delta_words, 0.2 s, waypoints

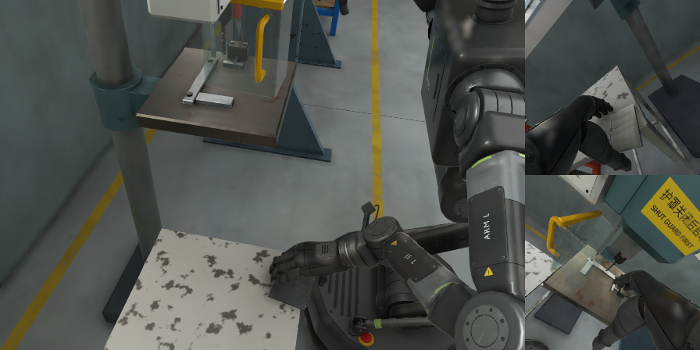R 115 300 812, 0 100 0, -98 0 19, 96, tips 15 -12 123, 21 106 124, 4 106 125, -13 107 122, -28 104 102. L 115 761 503, -24 97 1, 96 24 -12, 92, tips 15 7 124, 21 -100 126, 4 -101 125, -12 -100 122, -28 -100 105. Camera 1420, 3 68 73, 100 -5 0

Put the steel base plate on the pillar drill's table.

R right 0 L left 1 down 4 away 1 tipaway 2 cw 2 tipleft 7t500499500i500500500m500501500r500500500l500500500
